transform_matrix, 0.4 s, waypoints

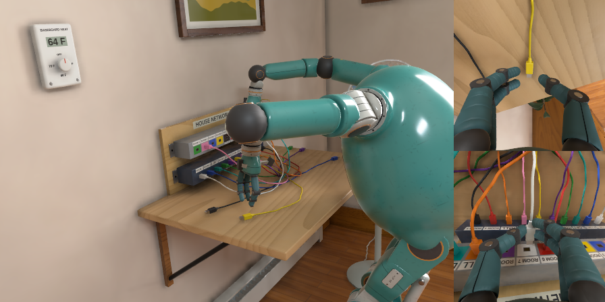R 599 -84 179, 12 13 -98, -12 99 12, 8, tips 0 -12 145, 12 12 147, -12 14 147. L 361 307 66, 9 9 -99, -85 53 -3, 29, tips 0 24 145, 12 -23 147, -12 -23 147. Base. Camera -298 1232 553, 59 -76 -27, -80 -60 -9
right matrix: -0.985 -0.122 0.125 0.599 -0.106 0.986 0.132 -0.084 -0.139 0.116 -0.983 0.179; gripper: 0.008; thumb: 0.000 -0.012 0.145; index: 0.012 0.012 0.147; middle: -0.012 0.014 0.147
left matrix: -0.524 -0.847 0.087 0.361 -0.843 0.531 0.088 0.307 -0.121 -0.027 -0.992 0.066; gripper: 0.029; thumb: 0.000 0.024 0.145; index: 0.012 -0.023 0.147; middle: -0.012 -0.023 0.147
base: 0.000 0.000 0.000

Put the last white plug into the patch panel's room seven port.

right matrix: -0.984 -0.122 0.130 0.607 -0.105 0.986 0.132 -0.085 -0.144 0.116 -0.983 0.176; gripper: 0.000; thumb: 0.000 0.005 0.138; index: 0.012 0.000 0.142; middle: -0.012 -0.001 0.141
left matrix: -0.524 -0.847 0.087 0.361 -0.843 0.531 0.088 0.307 -0.120 -0.028 -0.992 0.066; gripper: 0.030; middle: -0.012 -0.023 0.146
